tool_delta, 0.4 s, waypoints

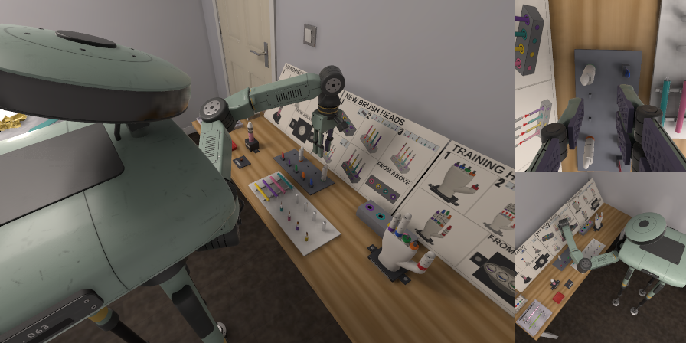R 195 554 724, 0 100 -1, -87 0 -50, 30. Base. Camera 723, -5 67 74, 100 7 0

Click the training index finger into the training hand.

R359479552501499502500 B500500500
